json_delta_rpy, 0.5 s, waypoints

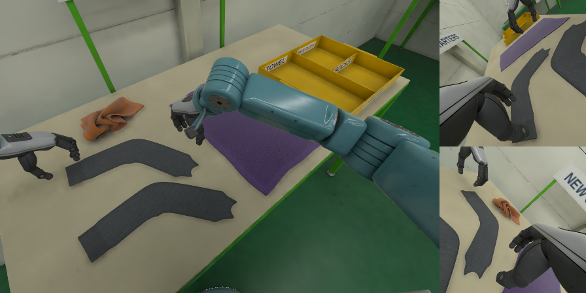R 514 39 145, 1 1 -100, 76 65 2, 54, tips 15 13 124, 21 81 126, 4 83 125. L 470 370 103, 1 -2 -100, -76 65 -2, 54, tips 15 -13 124, 21 -82 125, 4 -82 125. Base. Head -5 52. Camera 144 -6 554, 62 -5 -79, -8 -100 0

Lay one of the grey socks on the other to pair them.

{"right": {"position": {"x": -13.1, "y": 30.5, "z": -74.0}, "rotation": {"roll": 0.4, "pitch": -0.4, "yaw": 19.7}, "grip": 0.58, "thumb": {"thumb_x": 0.0, "thumb_y": -1.0, "thumb_z": 0.0}, "index": {"index_x": 0.0, "index_y": 0.6, "index_z": 0.0}, "middle": {"middle_x": 0.0, "middle_y": 0.5, "middle_z": 0.1}}, "left": {"position": {"x": 37.9, "y": 24.8, "z": -31.1}, "rotation": {"roll": -0.1, "pitch": -0.6, "yaw": -20.9}, "grip": 0.59, "thumb": {"thumb_x": 0.1, "thumb_y": 1.8, "thumb_z": 0.0}, "index": {"index_x": 0.0, "index_y": -0.7, "index_z": 0.1}, "middle": {"middle_x": 0.0, "middle_y": -0.5, "middle_z": -0.3}}, "base": {"forward": -0.2, "left": 0.2, "turn_left": 0.0}, "head": {"pan": 0.1, "tilt": 0.0}}
